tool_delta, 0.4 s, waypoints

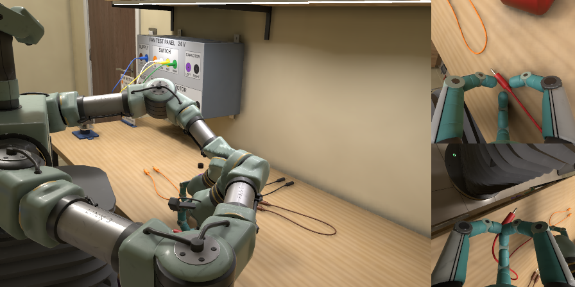R -44 457 723, -48 80 36, 20 -30 93, 1, tips 0 -10 133, 5 2 131, -7 6 134. L -56 524 965, -43 80 42, 89 30 34, 25, tips 0 20 133, 18 -10 133, -18 -10 133. Base. Camera 533, 2 31 95, 100 -5 0

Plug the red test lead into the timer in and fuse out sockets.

R500500500500500500499t500508494i493496495m512492490 L500500503501500500487t500494500i493503500m507504500 B500500500
